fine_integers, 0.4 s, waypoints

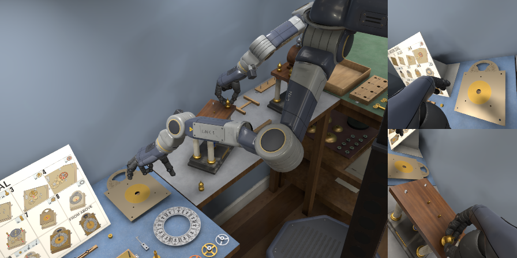R 440 112 1036, 0 0 -100, 89 45 0, 10, tips 14 35 124, 23 61 125, 6 60 125, -10 42 56, -22 42 51. L 469 507 992, 0 0 -100, -87 -49 0, 96, tips 13 16 122, 22 -115 120, 4 -116 123, -14 -114 119, -21 -38 54. Base. Camera -210 1108 1889, 49 -60 -63, -80 -59 -7
44018,11201,103647,-16428,-26740,-41,1032,1409,3497,12357,2333,6104,12490,627,5954,12468,-989,4222,5608,-2185,4152,5106,46874,50696,99202,-27117,15841,75,9600,1334,1576,12160,2203,-11532,12005,416,-11630,12349,-1376,-11417,11899,-2087,-3762,5428,0,0,0

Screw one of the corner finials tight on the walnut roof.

43899,11362,103647,-19899,-24248,-23,0,1935,5268,11697,2197,5377,12234,561,5107,12043,-999,4243,5584,-2140,4134,5120,46820,50704,99212,-27114,15839,71,9600,1270,1618,12163,2191,-11746,11878,440,-11715,12363,-1370,-11454,11888,-2099,-3697,5479,0,14,2
